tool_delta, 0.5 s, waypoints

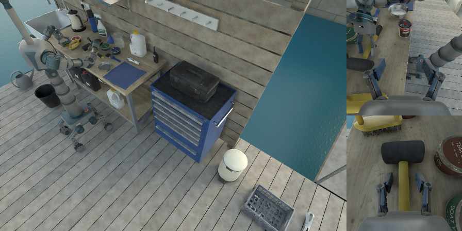R -956 1354 1992, -59 65 48, 63 0 78, 56. L -1141 1218 1887, 69 57 -44, -54 -1 -84, 89. Base. Camera 2281, 0 80 60, 100 0 0

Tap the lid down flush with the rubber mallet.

R497500503499500500460 L500500500500500500500
